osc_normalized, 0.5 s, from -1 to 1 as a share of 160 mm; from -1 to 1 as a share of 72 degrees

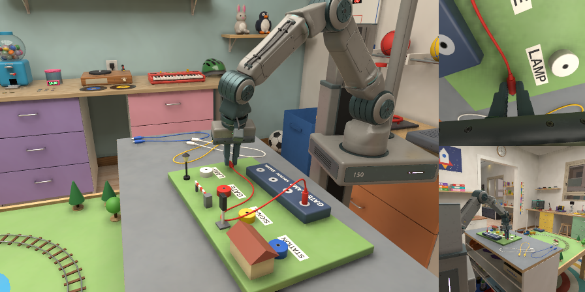R 256 -504 827, -25 -2 -97, 9 -100 0, 11. Base. Camera 1051 -601 1187, -93 8 -37, 8 100 0

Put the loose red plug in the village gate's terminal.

[0.000, -0.002, -0.026, -0.001, 0.005, 0.005, 0.46, 0.000, 0.000, 0.000]
